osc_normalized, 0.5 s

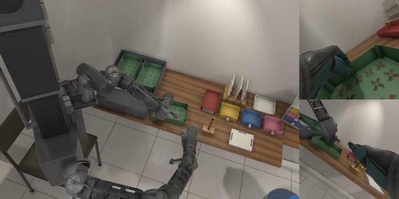R 630 -140 105, 29 37 -88, 51 72 47, 30, tips 56 104 74, 27 144 97, 4 153 102, -18 145 97. L 696 213 33, 28 36 -89, -55 -70 -45, 0, tips 15 -41 124, 21 -54 125, 5 -53 124, -13 -52 122. Base. Camera 63 -747 1500, 28 55 -79, 92 -38 6

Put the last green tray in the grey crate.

[0.000, 0.000, 0.000, 0.000, 0.000, 0.000, 0.39, 0.000, 0.000, 0.000, 0.000, 0.000, 0.000, 0.000, 0.000, 0.000, 0.000, 0.000, 0.000, 0.020, -0.011, 0.257, -0.002, -0.006, -0.003, 1.00, 0.000, 0.000, 0.000, 0.000, 0.000, 0.000, 0.000, 0.000, 0.000, 0.001, 0.008, -0.007, 0.000, 0.000, 0.000]
